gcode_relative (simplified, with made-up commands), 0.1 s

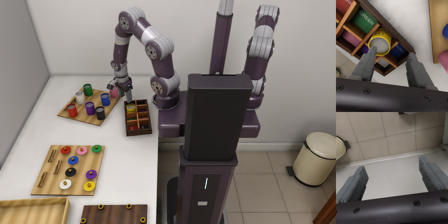R 309 -275 112, 0 0 -100, 0 100 0, 94. L 246 400 123, 4 -6 -100, 73 68 -1, 55. Base. Camera -930 191 1072, 74 -1 -67, -1 -100 1

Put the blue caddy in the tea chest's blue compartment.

T1 G91 G1 X0.3 Y0.6 Z0.1
T2 G91 G1 X12.1 Y19.9 Z0.2 A0.4 B0.6 C2.5 S55.0
